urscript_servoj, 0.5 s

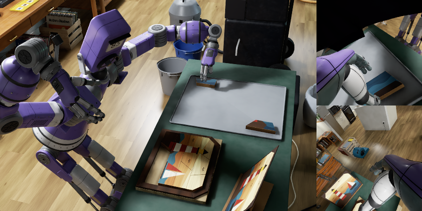R joints 70 123 17 88 117 -96 96, 326 -423 503, 62 53 -57, 40 -85 -35, 96, tips 15 -12 123, 21 106 124, 4 106 125, -13 107 122. L joints 127 71 -96 57 129 -100 -102, 466 466 63, 0 -1 -100, 4 100 -1, 66, tips 15 -7 124, 24 -87 125, 6 -88 125, -10 -40 66. Torso joints 350. Base. Camera 793 -1246 1151, -26 76 -59, 95 30 -4
servoj([1.2214, 2.1435, 0.2937, 1.5366, 2.0489, -1.6770, 1.6798]) # right
rq_move(0) # right
set_thumb([0.015, -0.012, 0.123]) # right
set_index([0.021, 0.106, 0.124]) # right
set_middle([0.004, 0.106, 0.125]) # right
set_ring([-0.013, 0.107, 0.122]) # right
servoj([2.2199, 1.2315, -1.6672, 0.9984, 2.2428, -1.7398, -1.7835]) # left
rq_move(80) # left
set_thumb([0.015, -0.007, 0.124]) # left
set_index([0.024, -0.087, 0.125]) # left
set_middle([0.006, -0.088, 0.125]) # left
set_ring([-0.010, -0.040, 0.066]) # left
set_torso([0.350])
set_base([0.000, 0.000, 0.0000])

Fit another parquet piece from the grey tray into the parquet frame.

servoj([1.2235, 2.1416, 0.2920, 1.5396, 2.0475, -1.6769, 1.6809]) # right
servoj([2.1863, 1.2306, -1.7310, 0.9936, 2.2895, -1.6663, -1.8374]) # left
rq_move(108) # left
set_thumb([0.015, -0.012, 0.124]) # left
set_index([0.024, -0.082, 0.125]) # left
set_middle([0.006, -0.083, 0.125]) # left
set_ring([-0.010, -0.041, 0.065]) # left
